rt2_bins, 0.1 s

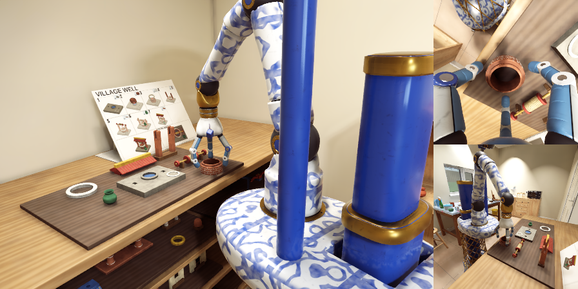R 417 -13 912, -1 0 -100, 91 42 -1, 88, tips 0 -52 147, 45 26 147, -45 26 147. Base. Camera -414 589 1287, 76 -58 -30, -61 -79 -3

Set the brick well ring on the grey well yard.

0 128 128 124 128 128 128 97 128 128 128 128 128 128 128 128 128 128 128 128
